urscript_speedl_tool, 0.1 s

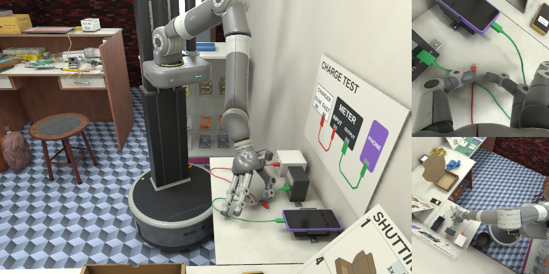R 178 624 627, 28 77 -57, -81 -13 -57, 17, tips 0 -22 158, 30 123 159, 0 19 160, -30 124 157. Base. Camera 644, 0 52 85, 100 0 0

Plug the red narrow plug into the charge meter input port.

speedl(in_tool([-0.009, -0.051, 0.012, 0.00, 0.00, 0.00]), a=5)
rq_move(226)
set_thumb([0.000, 0.000, 0.000])
set_index([0.000, 0.000, 0.000])
set_middle([0.000, 0.000, 0.000])
set_ring([0.000, 0.000, 0.000])
set_base([0.000, 0.000, 0.00])
